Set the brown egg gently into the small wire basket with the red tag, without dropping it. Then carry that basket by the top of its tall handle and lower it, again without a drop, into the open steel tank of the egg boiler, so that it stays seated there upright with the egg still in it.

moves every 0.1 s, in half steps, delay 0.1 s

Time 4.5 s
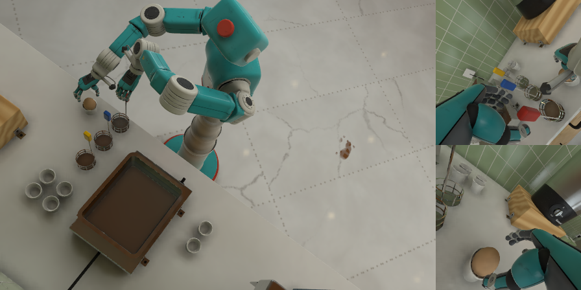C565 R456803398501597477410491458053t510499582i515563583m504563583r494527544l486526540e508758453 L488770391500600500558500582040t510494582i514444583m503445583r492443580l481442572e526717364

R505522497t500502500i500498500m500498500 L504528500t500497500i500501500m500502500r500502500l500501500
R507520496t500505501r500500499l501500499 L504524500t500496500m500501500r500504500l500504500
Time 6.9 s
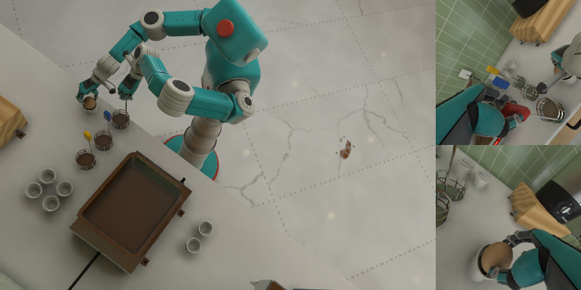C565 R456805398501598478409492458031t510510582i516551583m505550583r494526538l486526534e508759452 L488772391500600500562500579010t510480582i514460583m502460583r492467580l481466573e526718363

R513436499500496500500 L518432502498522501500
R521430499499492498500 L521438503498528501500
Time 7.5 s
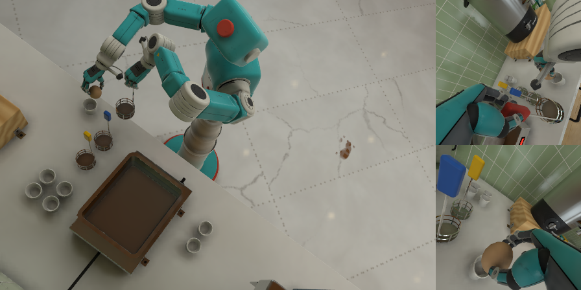C565 R465782398507597478416494446031t510510582i516551583m505550583r494526538l486526534e507748461 L495752393498600500584502555009t510480582i514460583m502460583r492467580l481466573e534708355

R558416501498474494500 L535442506500534500500
R558414501498472494500 L533444507500536500500e529482479
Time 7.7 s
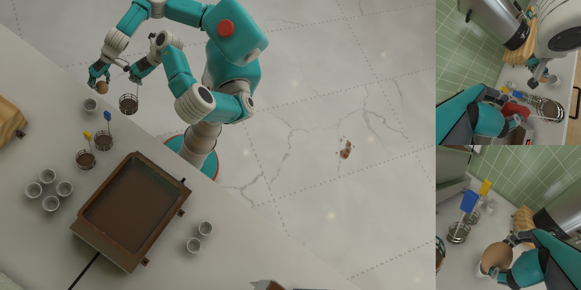C565 R471773398511597478421495438031t510510582i516551583m505550583r494526538l486526534e508744464 L499746393498600499590502543009t510480582i514460583m502460583r492467580l481466573e537706352

R558414501500472493500 L533444507499536503500
R558416501500474493500 L535442506499534503500
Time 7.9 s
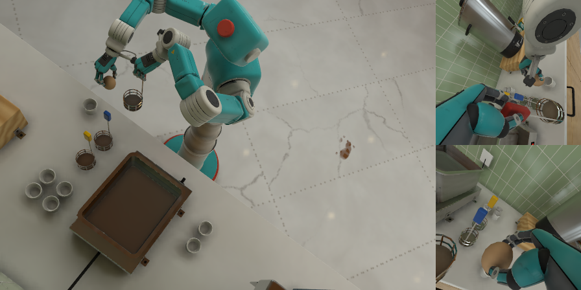C565 R477764398516597479428497431031t510510582i516551583m505550583r494526538l486526534e508740466 L502740394497600500595503531009t510480582i514460583m502460583r492467580l481466573e541704350

R557420499498474494500 L535442506500534500500
R558424498498474494500 L533444507500534500500
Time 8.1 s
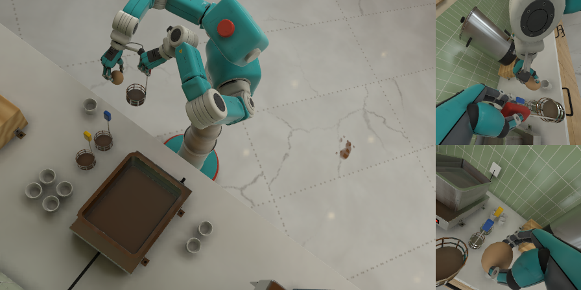C565 R483756398520596481435498424031t510510582i516551583m505550583r494526538l486526534e509736466 L505734395497600500598503519009t510480582i514460583m502460583r492467580l481466573e543703348

R559440500500478496500 L532446505498534501500
R558458498500484496500t502515497r500501499l500501499 L529452505498530501500
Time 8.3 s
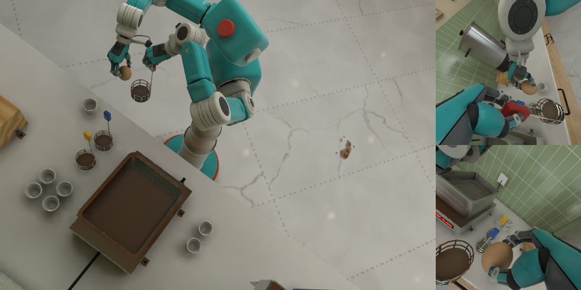C565 R489749398523596482442499419031t510510582i516551583m505550583r494526538l486526534e509734466 L508728396496600500600504506009t510480582i514460583m502460583r492467580l481466573e546702347

R558476498499490498500 L524462504500524500500
R558488498499494498500 L517472504501516502500t500486495
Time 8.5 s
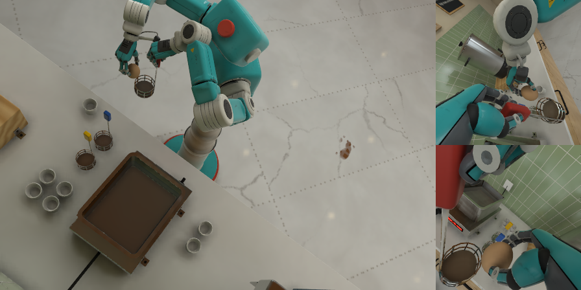C565 R494746398525595483444500417031t510510582i516551583m505550583r494527537l486527534e510733467 L510725396496600500600504499009t510480582i514460583m502460583r492467580l481466573e546702346

R550494496499496498500 L511484502500510500500
R540498496 L506492501500504500500
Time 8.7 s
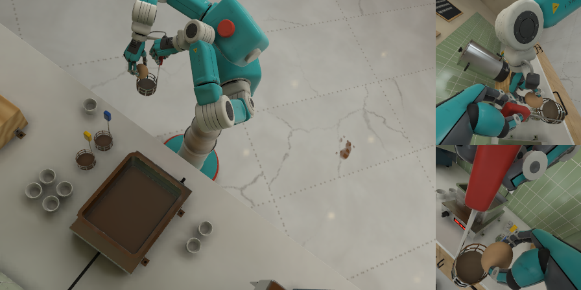C565 R501745398525595483446499416031t511510582i516551583m505550583r494527537l486527533e510732468 L512722396496600500600504493009t510480582i514460583m502460583r492467580l481466573e547702346

R525500498502498499500 L503498501
R512500500
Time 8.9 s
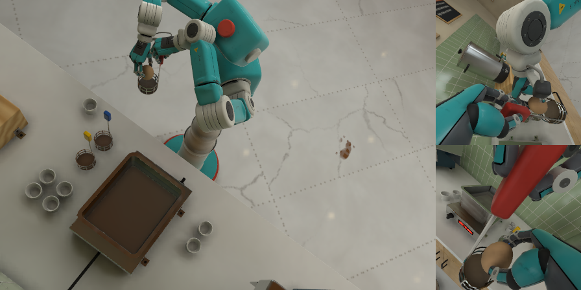C565 R503746398526595484447500415031t511510582i516551583m505550583r494527537l486527533e511732468 L512722396496600500600504492009t510480582i514460583m502460583r492467580l481466573e547702346

hold
R503500501
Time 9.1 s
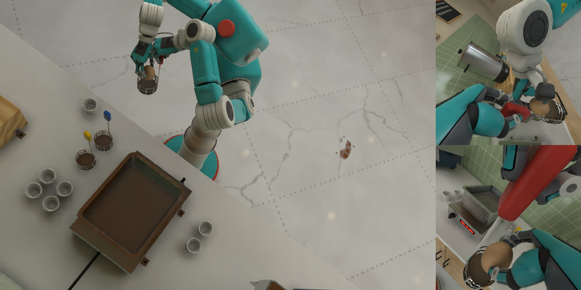C565 R503746398526595484447500415031t511510582i516551583m505550583r494527537l486527533e510731468 L512722396496600500600504493009t510480582i514460583m502460583r492467580l481466573e547702346

hold
hold
